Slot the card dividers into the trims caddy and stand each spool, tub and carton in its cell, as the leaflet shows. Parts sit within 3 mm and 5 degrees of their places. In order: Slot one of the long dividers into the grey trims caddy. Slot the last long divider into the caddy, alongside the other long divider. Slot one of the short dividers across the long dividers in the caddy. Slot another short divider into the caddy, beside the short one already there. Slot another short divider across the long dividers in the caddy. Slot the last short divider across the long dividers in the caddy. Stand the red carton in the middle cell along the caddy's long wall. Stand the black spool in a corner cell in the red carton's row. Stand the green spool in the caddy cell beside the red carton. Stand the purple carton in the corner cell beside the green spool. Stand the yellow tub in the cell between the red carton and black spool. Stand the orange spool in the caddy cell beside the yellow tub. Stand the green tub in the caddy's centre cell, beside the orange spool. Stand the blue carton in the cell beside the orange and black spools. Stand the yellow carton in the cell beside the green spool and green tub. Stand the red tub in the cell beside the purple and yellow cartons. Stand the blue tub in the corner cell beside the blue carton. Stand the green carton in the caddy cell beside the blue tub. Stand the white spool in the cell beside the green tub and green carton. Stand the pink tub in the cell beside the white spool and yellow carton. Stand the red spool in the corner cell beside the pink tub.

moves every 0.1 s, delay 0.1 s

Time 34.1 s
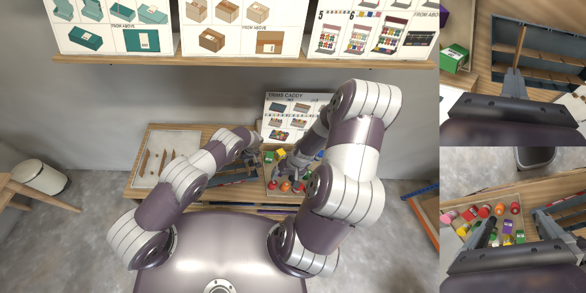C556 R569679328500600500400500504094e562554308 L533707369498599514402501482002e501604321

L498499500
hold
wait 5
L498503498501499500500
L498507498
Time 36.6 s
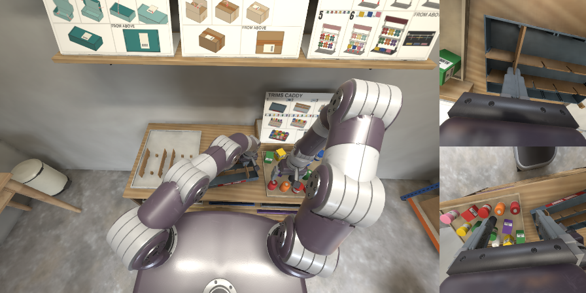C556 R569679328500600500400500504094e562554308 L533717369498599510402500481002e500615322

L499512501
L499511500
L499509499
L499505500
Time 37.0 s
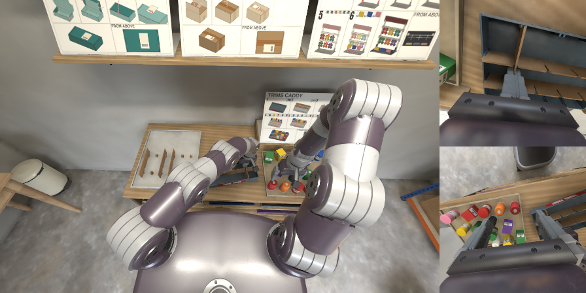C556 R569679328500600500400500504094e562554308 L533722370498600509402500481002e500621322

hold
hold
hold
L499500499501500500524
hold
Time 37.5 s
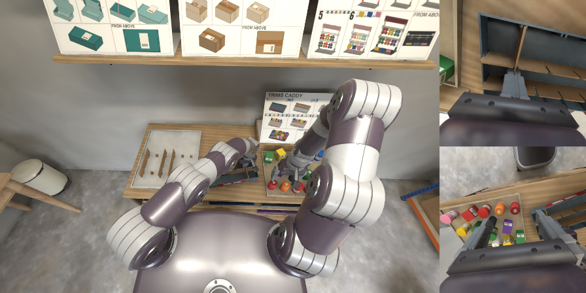C556 R569679328500600500400500504094e562554308 L533723370499600508402500482002e499622322

hold
hold
L498499499
hold
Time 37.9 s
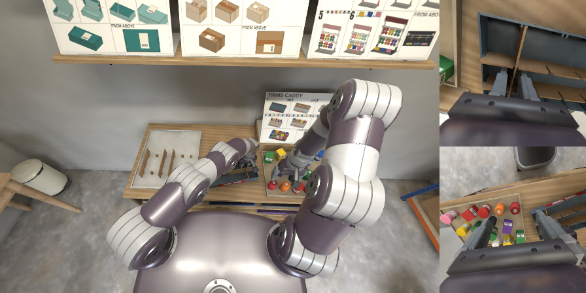C556 R569679328500600500400500504094e562554308 L533723369499600509402500482026e499622322

hold
hold
L499493499
L499486499
L499478499
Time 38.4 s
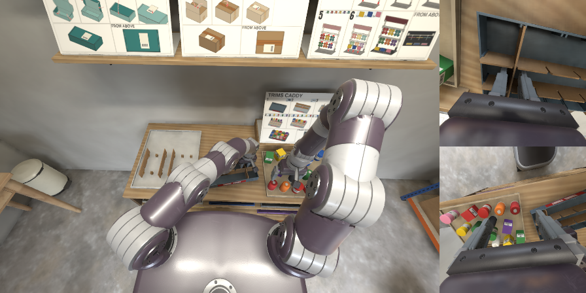C556 R569679328500600500400500504094e562554308 L533721369499600509402500482026e500619322

L496474499
L487479499
L477487499499501500500
L465494500499502500500
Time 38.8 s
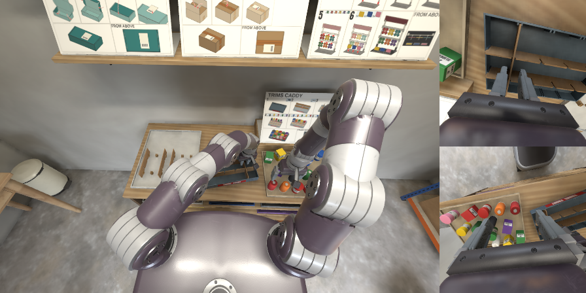C556 R569679328500600500400500504094e562554308 L529713370499600509402501482026e498608324

L455497501499502500500
L448498500499503500500
L445498500498503500500
L444499500498503500500
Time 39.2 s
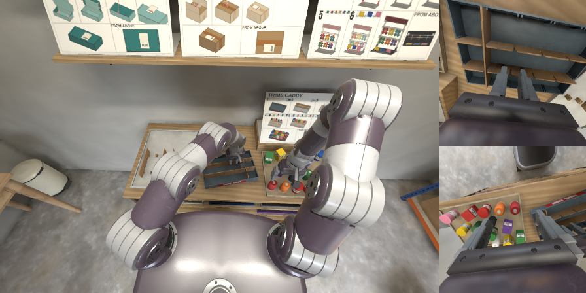C556 R569679328500600500400500504094e562554308 L511712370500600508401501486026e487600328

L443499500499503501500
L444499500499503501500
L444499501499503501500
L444499501499503500500
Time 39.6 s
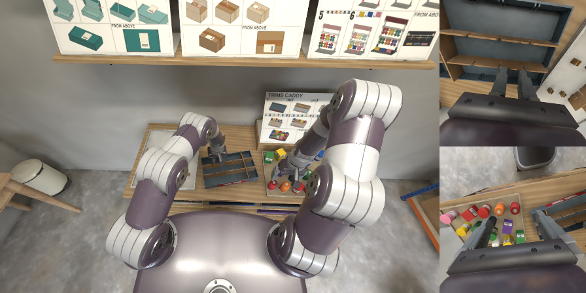C556 R569679328500600500400500504094e562554308 L488712371500600506400501490026e473595332

L444499501499503500500
L444499501499503501500
L445499501499503501500
L445500500498503501500
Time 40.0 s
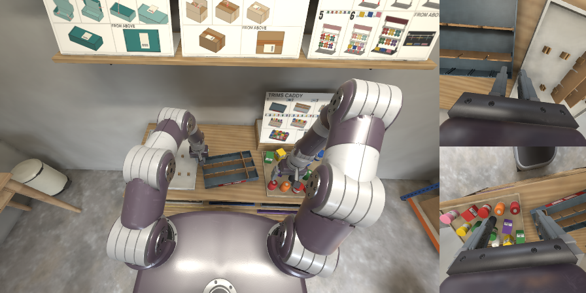C556 R569679328500600500400500504094e562554308 L465712371500600505400501495026e458593334

L444500501498503501500
L444499501499503500500
L446499501499503500500
L451499501
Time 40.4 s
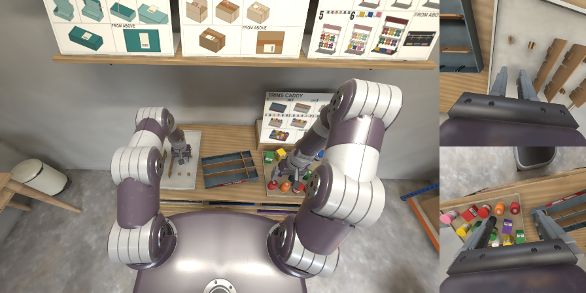C556 R569678328500600500400500504094e562554308 L441712372501600503400501499026e442594335

L458499501500502501500
L470499500
L482499501500501501500
L491499501
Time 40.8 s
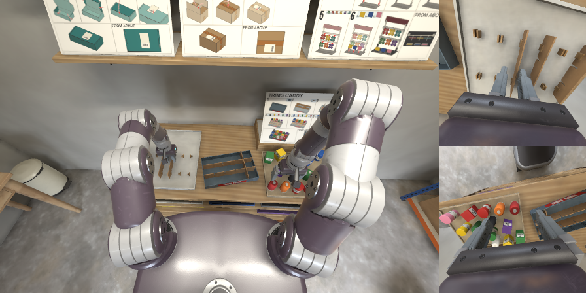C556 R570678328500600500400500504094e563554308 L426712372501600502400501502026e434596334

hold
L500499499
hold
hold
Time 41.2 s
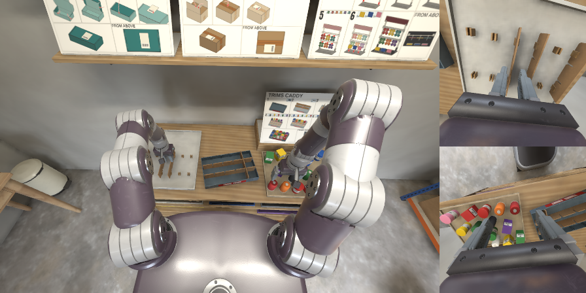C556 R570678328500600500400500504094e563554308 L424712373500600502400500502026e434596334

hold
hold
L501499499
hold
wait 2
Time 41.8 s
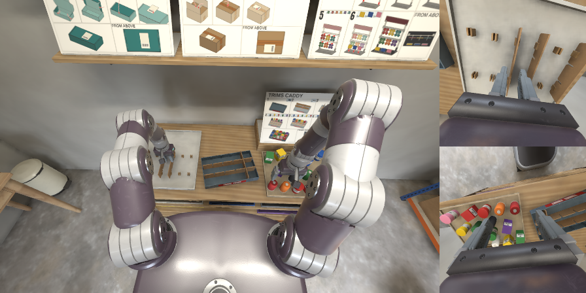C556 R570678328500600500400500504094e563554308 L425712373500600502400500502026e434596334

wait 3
L500505499
L500511499
L500517500
L501521500500501500500
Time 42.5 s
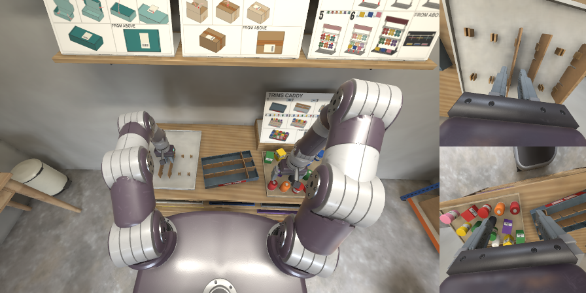C556 R569678328500600500400500504094e563554308 L425716373500600502400500502026e434600335

L501519499
L500514499
L500506499
hold
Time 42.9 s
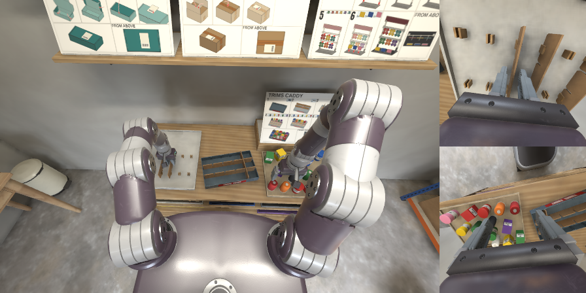C556 R570678327500600500400500504094e563554308 L425723373500600502400500503026e434606335

hold
L500499499500500500474
hold
L500500500
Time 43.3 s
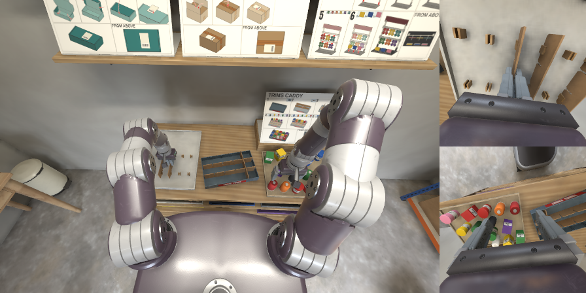C556 R570678328500600500400500504094e563554308 L425723373500600502400500503002e434606335

hold
hold
hold
L500494499
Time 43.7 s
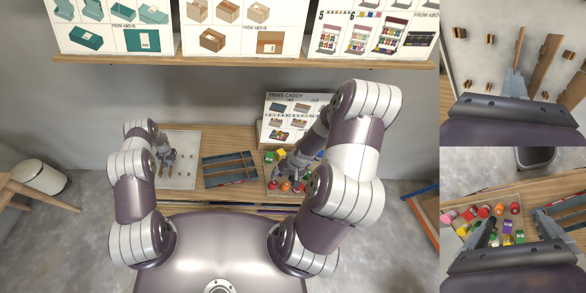C556 R570678328500600500400500504094e563554308 L425723373500600502400500503002e434606336

L500486499
L500474499
L501466499
L503466499
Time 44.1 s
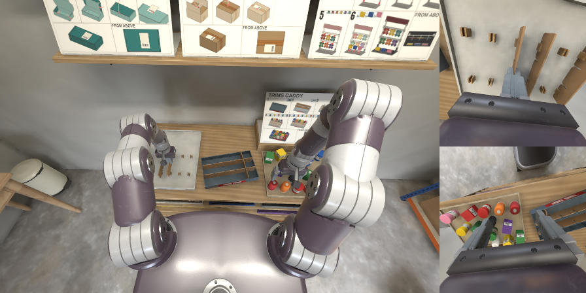C556 R570678327500600500400500504094e563554308 L425714373500600502400500503002e434598334

L507473498500499500500
L518484497
L530493497500498500500
L543498496500497500500
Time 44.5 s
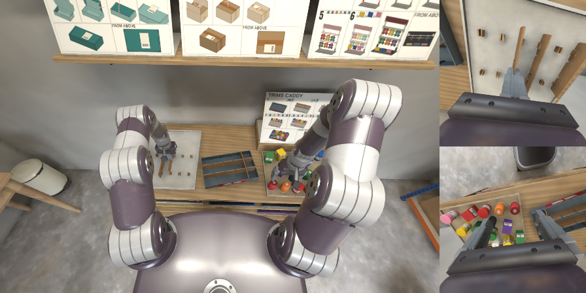C556 R570678328500600500400500504094e563554308 L432706372500600502400500501002e439590334

L552499495501497500500
L556499495501497500500
L557499495501496499500
L558499495501496499500
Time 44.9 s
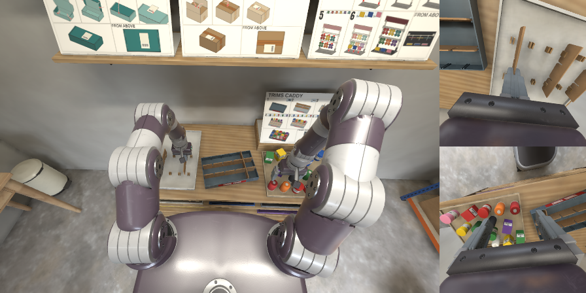C556 R569679328500600500400500504094e562554308 L454706371499600503400499496002e454588333

L558500495502496499500
L558500495502496499500
L558500495501496499500
L557499495501497499500
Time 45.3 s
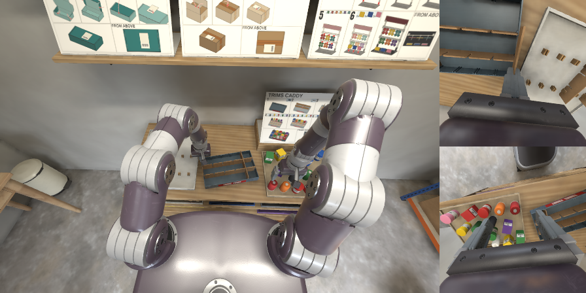C556 R569678328500600500400500504094e562554308 L479706369499600505401499490002e470589331

L557499495501497499500
L558500496502496499500
L557500496501496499500
L552499496501497499500
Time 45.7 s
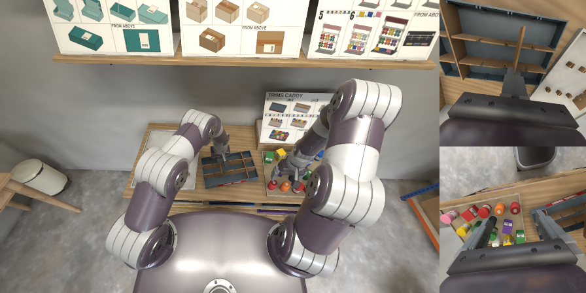C556 R569679328500600500400500504094e562554308 L503706367499600507401500485002e485593327

L545500496501497499500
L532500497
L520499498501499499500
L509499499
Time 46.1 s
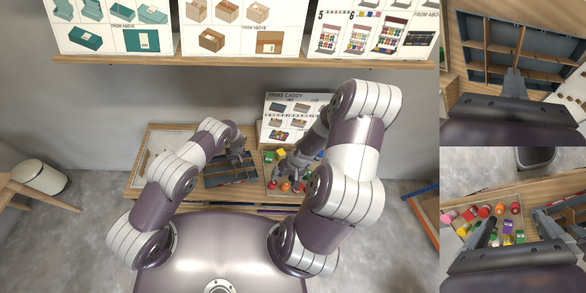C556 R569679328500600500400500504094e562554308 L518707366499600508402500482002e493596324

hold
L499499499500500500500
hold
hold
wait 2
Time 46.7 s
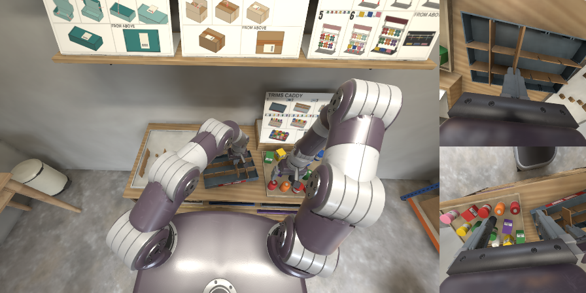C556 R569679328500600500400500504094e562554308 L519707366499600508402500481002e493597324

L498499499
L497499499
hold
hold
hold
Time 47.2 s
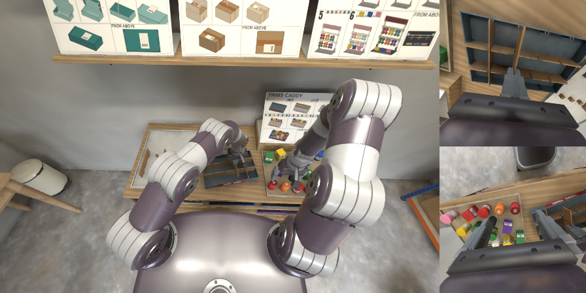C556 R569679328500600500400500504094e562554308 L518707366499600508402500481002e493596324

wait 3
L499503499501500500500
L499508499
L499510499502500500500
L499510499
L499510499
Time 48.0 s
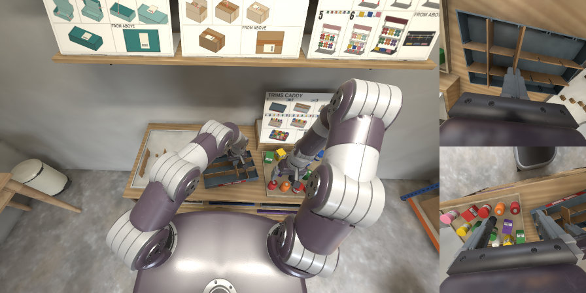C556 R569679328500600500400500504094e562554308 L518710366499600510402500481002e494600324

L499510499501500500500
L499507498
L499506497500500500500
L499504498498500499500
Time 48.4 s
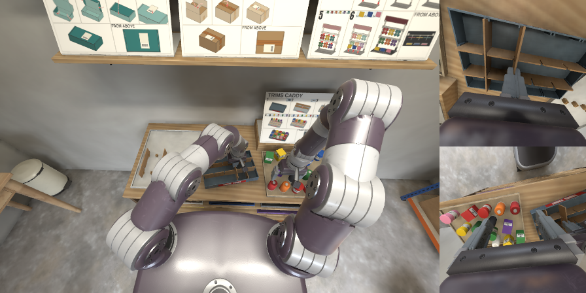C556 R569679328500600500400500504094e562554308 L518714366498599510402500481002e494603324

L499503499497500499500
L499503499496500499500
L499503500496500499500
hold
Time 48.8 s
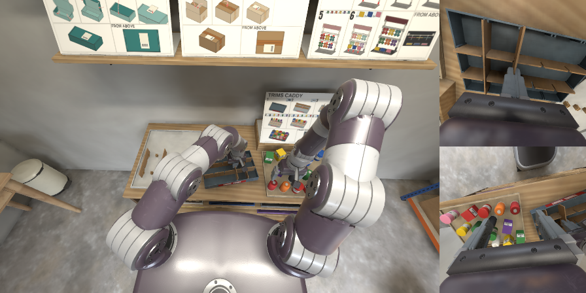C556 R569679328500600500400500504094e562554308 L518716366500600505402500481002e493606325

L499500499
hold
hold
L499505500499500500500
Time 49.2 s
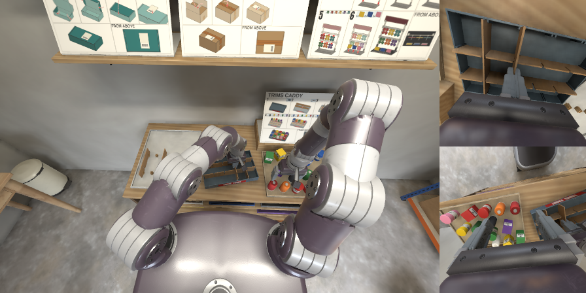C556 R569679328500600500400500504094e562554308 L518716366500600504402501481002e493606325

L499510500498500500500
L499512500
L499511500
L499509499
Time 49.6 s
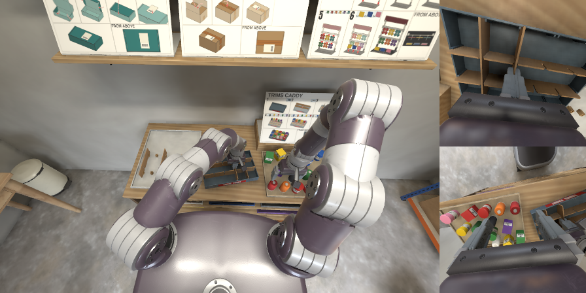C556 R569679328500600500400500504094e562554308 L518721366500600502402500481002e493612326

L499505500
L499502499
hold
hold
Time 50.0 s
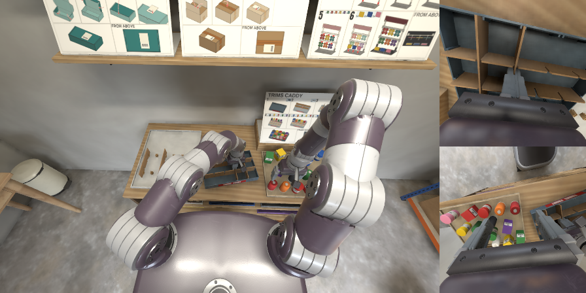C556 R569679328500600500400500504094e562554308 L518723367500600501402500481002e493613326

L499501499501500500524
hold
hold
hold
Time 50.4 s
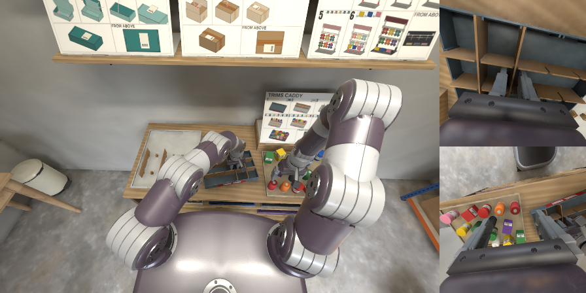C556 R569679328500600500400500504094e562554308 L518723366500600502402500481026e493614326

hold
hold
L499493499
L499486499
L498478499
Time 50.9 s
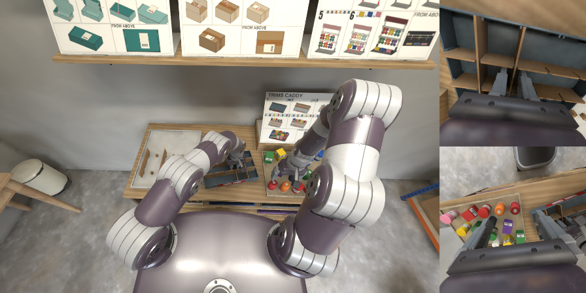C556 R569679328500600500400500504094e562554308 L518722366500600502402500481026e493613326

L496474499
L488479500
L478487500499501500500
L466494501499502500500
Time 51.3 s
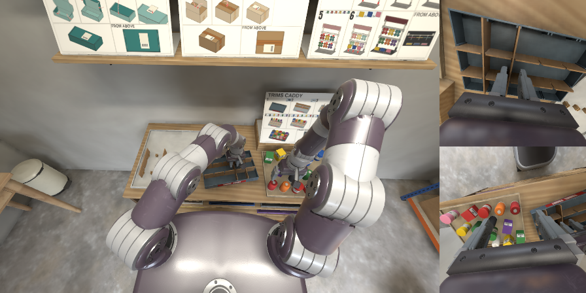C556 R569679328500600500400500504094e562554308 L515713367500600503402501482026e490602327

L455498502499502500500
L448499502500503501500
L446499502500503501500
L446499502500503500500
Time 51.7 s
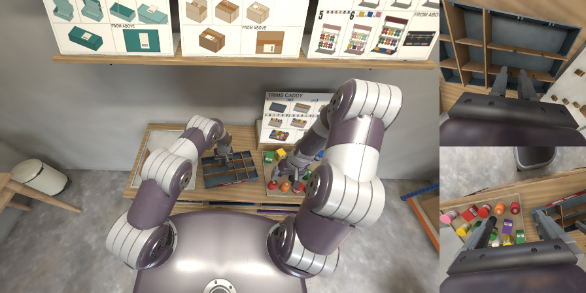C556 R569679328500600500400500504094e562554308 L499712368500600502401501485026e482598329

L445499502500503500500
L445499503500503501500
L444500502500503501500
L445499503500503501500
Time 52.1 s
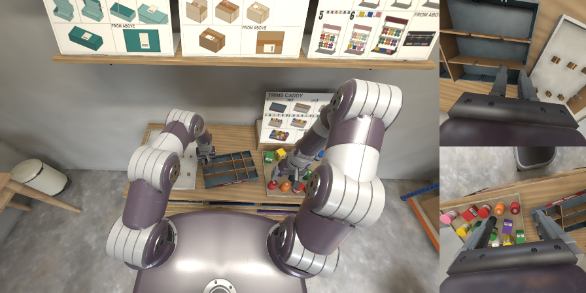C556 R569679328500600500400500504094e562554308 L474712369500600502401501490026e464594334

L444499502500503501500
L445499502500503500500
L445499503500503500500
L445500503500504501500
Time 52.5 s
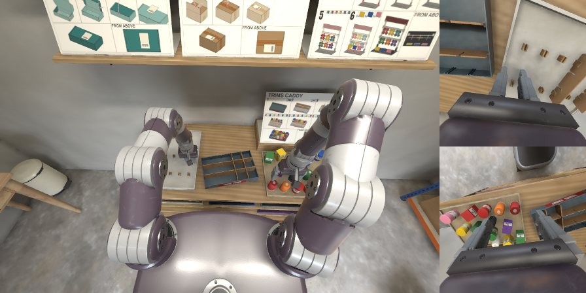C556 R569678328500600500400500504094e562554308 L451712370501600502400501494026e448594335

L445500503500503501500
L445499503500503501500
L446499504500503501500
L451500503500503501500
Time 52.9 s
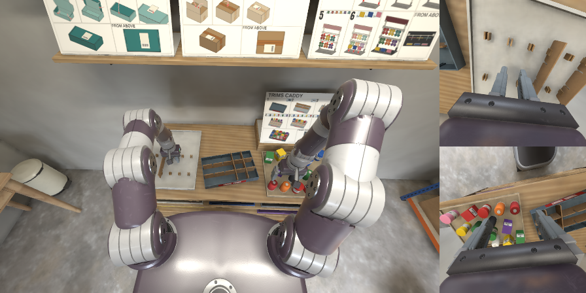C556 R570678328500600500400500504094e563554308 L428712372501600502400501499026e434596334

L458499503
L471499501500502501500
L482499501
L492499500
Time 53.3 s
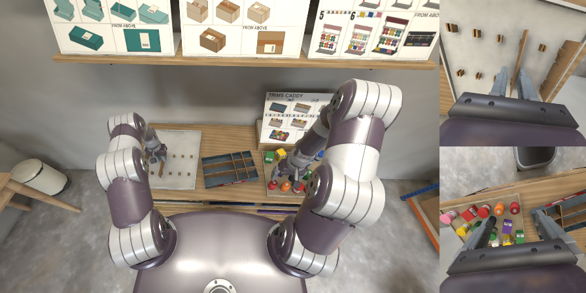C556 R570678328500600500400500504094e563554308 L412712373501600501400501502026e426599332

hold
hold
L500499499
hold
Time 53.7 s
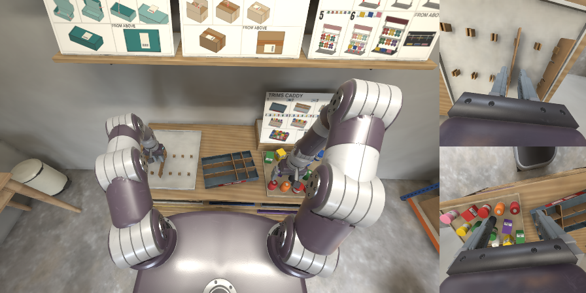C556 R570678328500600500400500504094e563554308 L411712373500600501400500503026e425599332

hold
L501499499
hold
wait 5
L501504499
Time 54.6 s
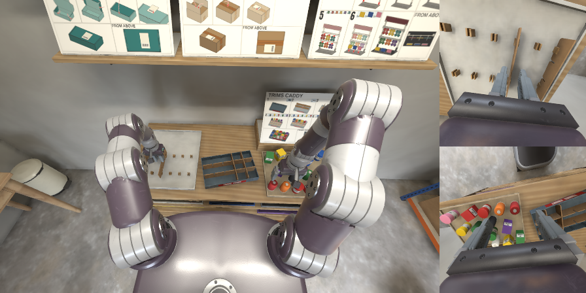C556 R570678328500600500400500504094e563554308 L411712373500600502400500502026e426599332

L501510499
L501517499
L501521500
L501519500
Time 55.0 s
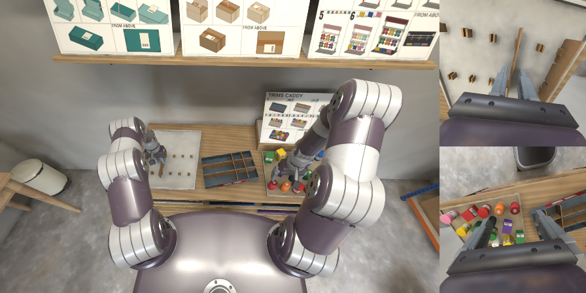C556 R570678328500600500400500504094e563554308 L411718373500600501400500502026e425603333

L500513499
hold
L500501499
hold
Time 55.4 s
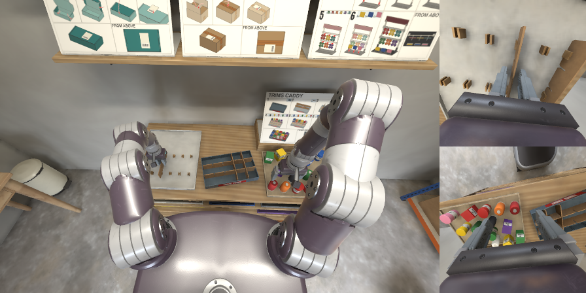C556 R570678328500600500400500504094e563554308 L411723373500600501400500502026e425609333

L501499499500500500474
hold
hold
L500500499
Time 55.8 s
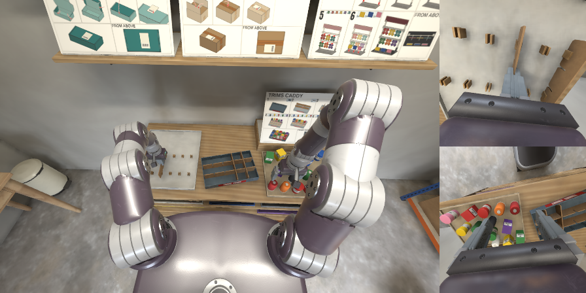C556 R570678328500600500400500504094e563554308 L411723373500600501400500503002e425609333

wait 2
L500494499
L500486499
L500474499
L501466498
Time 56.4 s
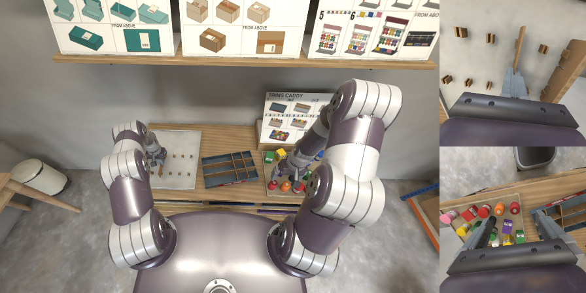C556 R570678328500600499400500504094e563554308 L411719373500600502400500503002e426604333

L503466499
L508473498500500500500
L518483497500499500500
L529492496500498500500
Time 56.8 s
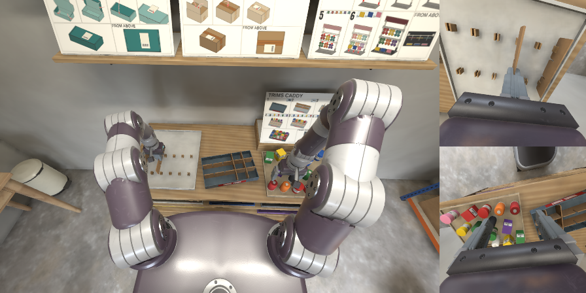C556 R570678328500600500400500504094e563554308 L414707373500600502400500502002e428593332

L541498495501497500500
L550499494501497499500
L556499493501496499500
L558499492501496499500
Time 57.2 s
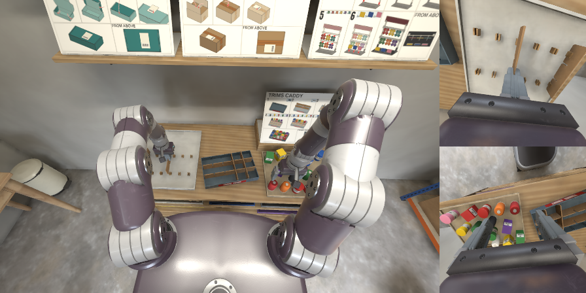C556 R570678328500600499400500504094e563554308 L432706371500600503400500498002e441589333

L557500492501496500500
L557500493501497500500
L557500493501497499500
L558499494502496499500
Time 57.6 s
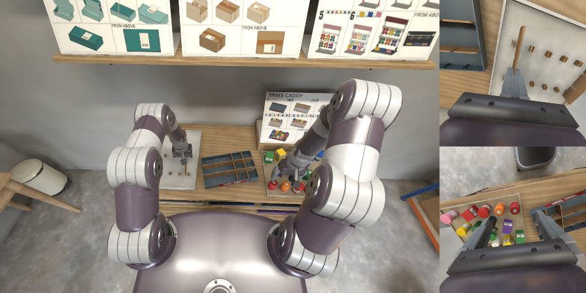C556 R569678328500600500400500504094e562554308 L455707368499600504400499492002e457588332

L557499494502496499500
L557500493501496499500
L557500493501496499500
L556499494501496499500
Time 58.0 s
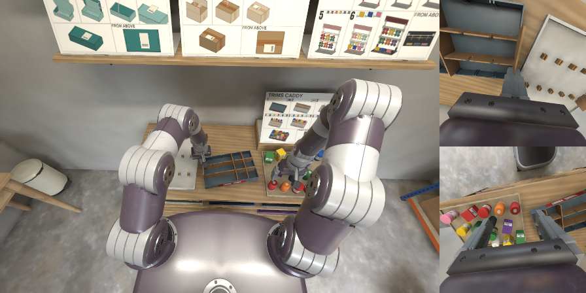C556 R569678328500600500400500504094e562554308 L479707366499600506401499486002e473588329

L552499494501497499500
L544500494501497499500
L532500496
L520499498
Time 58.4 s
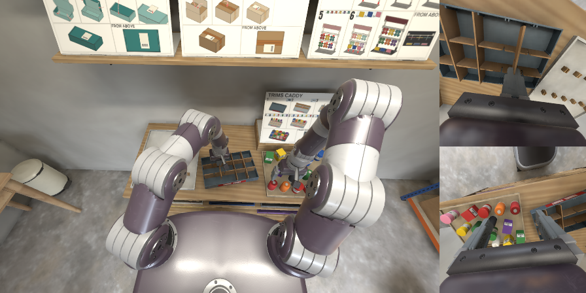C556 R569679328500600500400500504094e562554308 L500707364498600508402500482002e484591325

L509499499
hold
hold
hold
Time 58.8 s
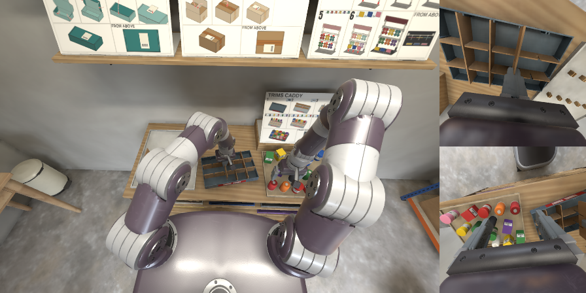C556 R569679328500600500400500504094e562554308 L504707363499600508402501482002e486591325

hold
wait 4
L498504500501499500500
L498508500
L498510500502500500500
